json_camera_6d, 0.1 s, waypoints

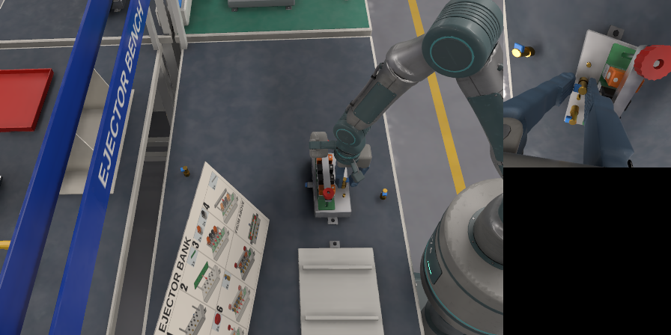R 251 38 1359, 4 55 83, -100 1 4, 21. Base. Camera 1227, -6 -56 -83
{"arm": {"position": [0.251, 0.038, 1.359], "rotation": [-0.018, 0.835, -0.550, -0.999, 0.008, 0.044], "gripper": 0.021}, "base": [0.000, 0.000, 0.000]}

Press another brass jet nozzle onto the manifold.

{"arm": {"position": [0.252, 0.039, 1.359], "rotation": [-0.009, 0.835, -0.550, -0.999, 0.016, 0.041], "gripper": 0.028}, "base": [0.000, 0.001, 0.000]}
